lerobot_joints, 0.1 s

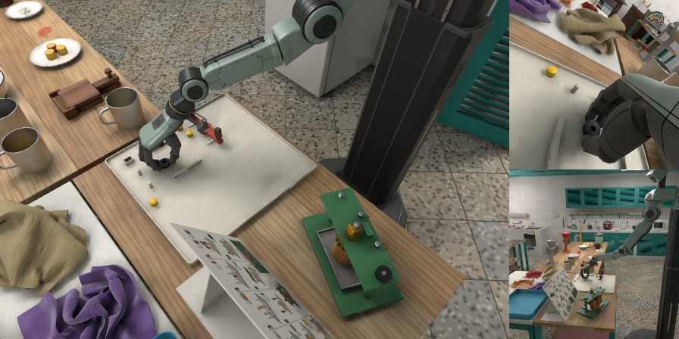R joints 20 29 45 6 -37 -10, 721 -195 25, 1 0 -100, 97 -23 1, 22, tips 20 36 148, 31 77 149, 8 78 149, -13 48 76. Torso joints 826. Base. Camera 885 490 823, -36 -50 -79, -81 58 0
{"j1.pos": 19.7, "j2.pos": 29.1, "j3.pos": 44.7, "j4.pos": 6.3, "j5.pos": -36.8, "j6.pos": -9.9, "grip.pos": 19, "thumb_x.pos": 19.7, "thumb_y.pos": 36.4, "thumb_z.pos": 147.7, "index_x.pos": 31.3, "index_y.pos": 76.9, "index_z.pos": 149.3, "middle_x.pos": 7.9, "middle_y.pos": 78.5, "middle_z.pos": 149.3, "ring_x.pos": -13.3, "ring_y.pos": 48.3, "ring_z.pos": 76.0, "t1.pos": 826.4, "forward.pos": 0.0, "left.pos": 0.0, "turn_left.pos": 0.0}

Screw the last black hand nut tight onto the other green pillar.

{"j1.pos": 19.4, "j2.pos": 26.3, "j3.pos": 53.2, "j4.pos": 5.6, "j5.pos": -42.3, "j6.pos": -9.0, "grip.pos": 6, "thumb_x.pos": 21.3, "thumb_y.pos": 50.4, "thumb_z.pos": 143.6, "index_x.pos": 29.9, "index_y.pos": 69.0, "index_z.pos": 147.5, "middle_x.pos": 7.5, "middle_y.pos": 71.5, "middle_z.pos": 146.9, "ring_x.pos": -13.4, "ring_y.pos": 48.6, "ring_z.pos": 73.8, "t1.pos": 826.5, "forward.pos": 0.0, "left.pos": 0.0, "turn_left.pos": 0.0}
